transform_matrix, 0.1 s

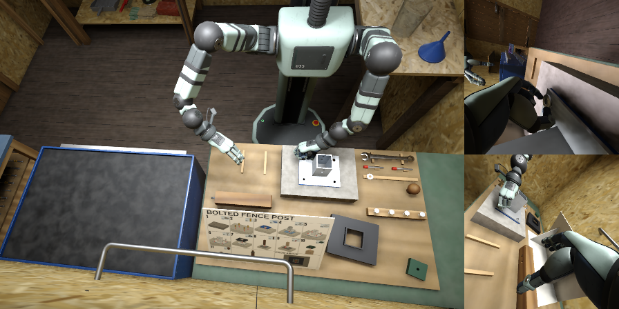R 507 -285 213, 14 22 -96, 48 84 26, 81, tips 13 -10 103, 18 89 104, 3 90 105, -11 90 102. L 462 1 84, 42 -5 -91, 15 99 1, 11, tips 14 -22 90, 15 -55 91, 5 -37 57, -9 -35 50. Base. Camera 889 -161 1136, -38 -12 -92, -10 99 -9
right matrix: -0.866 0.481 0.137 0.507 0.500 0.837 0.224 -0.285 -0.007 0.263 -0.965 0.213; gripper: 0.081; thumb: 0.013 -0.010 0.103; index: 0.018 0.089 0.104; middle: 0.003 0.090 0.105; ring: -0.011 0.090 0.102
left matrix: -0.896 0.147 0.420 0.462 0.137 0.989 -0.054 0.001 -0.423 0.009 -0.906 0.084; gripper: 0.011; thumb: 0.014 -0.022 0.090; index: 0.015 -0.055 0.091; middle: 0.005 -0.037 0.057; ring: -0.009 -0.035 0.050
base: 0.000 0.000 0.000

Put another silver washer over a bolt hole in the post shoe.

right matrix: -0.866 0.480 0.138 0.507 0.500 0.837 0.224 -0.285 -0.008 0.263 -0.965 0.213
left matrix: -0.895 0.147 0.420 0.463 0.137 0.989 -0.054 0.002 -0.424 0.009 -0.906 0.082; gripper: 0.009; thumb: 0.014 -0.024 0.090; index: 0.015 -0.052 0.090
